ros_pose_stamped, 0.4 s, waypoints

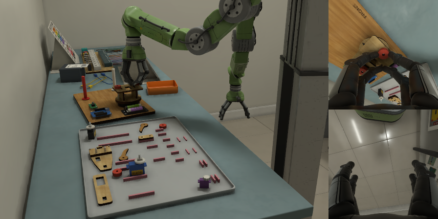R 71 -458 601, 0 0 -100, 99 13 0, 126, tips 18 -74 147, 18 74 147, -18 74 147, -18 -74 147. L 538 -26 927, 2 10 -99, -95 31 1, 18, tips 19 17 146, 18 -17 145, -18 -7 143, -18 5 142. Base. Camera 314 1283 1314, 8 -93 -36, -100 -7 -3
right_pose: {position: {x: 0.0705, y: -0.4583, z: 0.6009}, orientation: {x: -0.659, y: -0.752, z: -0.001, w: 0.001}}
right_gripper: {position: 0.1261}
right_thumb: {thumb_x: 0.0184, thumb_y: -0.0739, thumb_z: 0.1467}
right_index: {index_x: 0.0184, index_y: 0.0737, index_z: 0.1467}
right_middle: {middle_x: -0.0184, middle_y: 0.0737, middle_z: 0.1467}
right_ring: {ring_x: -0.0184, ring_y: -0.0737, ring_z: 0.1467}
left_pose: {position: {x: 0.5382, y: -0.0264, z: 0.9274}, orientation: {x: -0.586, y: 0.809, z: 0.033, w: 0.039}}
left_gripper: {position: 0.0180}
left_thumb: {thumb_x: 0.0190, thumb_y: 0.0170, thumb_z: 0.1456}
left_index: {index_x: 0.0184, index_y: -0.0171, index_z: 0.1454}
left_middle: {middle_x: -0.0184, middle_y: -0.0065, middle_z: 0.1427}
left_ring: {ring_x: -0.0184, ring_y: 0.0053, ring_z: 0.1422}
base: {forward: 0.0000, left: 0.0000, turn_left: 0.000}

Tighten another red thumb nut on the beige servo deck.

right_pose: {position: {x: 0.0705, y: -0.4584, z: 0.6008}, orientation: {x: -0.658, y: -0.753, z: 0.001, w: 0.001}}
right_thumb: {thumb_x: 0.0184, thumb_y: -0.0738, thumb_z: 0.1467}
right_index: {index_x: 0.0184, index_y: 0.0736, index_z: 0.1467}
right_middle: {middle_x: -0.0184, middle_y: 0.0736, middle_z: 0.1467}
right_ring: {ring_x: -0.0184, ring_y: -0.0736, ring_z: 0.1467}
left_pose: {position: {x: 0.5489, y: -0.0388, z: 0.9275}, orientation: {x: -0.160, y: 0.986, z: 0.014, w: 0.049}}
left_gripper: {position: 0.0041}
left_thumb: {thumb_x: 0.0188, thumb_y: 0.0045, thumb_z: 0.1408}
left_index: {index_x: 0.0184, index_y: 0.0004, index_z: 0.1385}
left_middle: {middle_x: -0.0184, middle_y: 0.0004, middle_z: 0.1393}
left_ring: {ring_x: -0.0184, ring_y: -0.0015, ring_z: 0.1386}
base: {forward: 0.0003, left: 0.0000, turn_left: 0.000}
